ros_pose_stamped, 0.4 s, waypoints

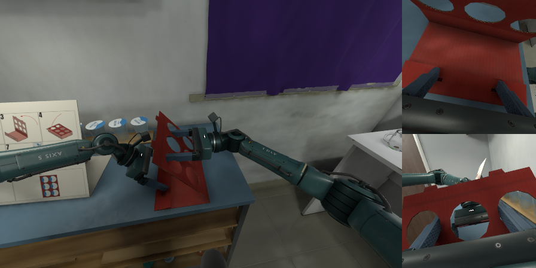R 470 125 906, -21 98 5, 98 21 0, 100. L 462 158 781, 15 -69 -71, -98 -21 -1, 110. Base. Camera 115 6 1207, 81 5 -59, 7 -100 0
right_pose: {position: {x: 0.4700, y: 0.1247, z: 0.9055}, orientation: {x: -0.432, y: -0.537, z: -0.454, w: 0.565}}
right_gripper: {position: 0.1003}
left_pose: {position: {x: 0.4623, y: 0.1584, z: 0.7808}, orientation: {x: 0.718, y: -0.582, z: 0.298, w: 0.237}}
left_gripper: {position: 0.1098}
base: {forward: 0.0000, left: 0.0000, turn_left: 0.000}

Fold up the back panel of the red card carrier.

right_pose: {position: {x: 0.4739, y: 0.1109, z: 0.8996}, orientation: {x: -0.434, y: -0.537, z: -0.452, w: 0.565}}
right_gripper: {position: 0.0910}
left_pose: {position: {x: 0.4600, y: 0.1673, z: 0.7944}, orientation: {x: 0.725, y: -0.587, z: 0.281, w: 0.225}}
left_gripper: {position: 0.1100}
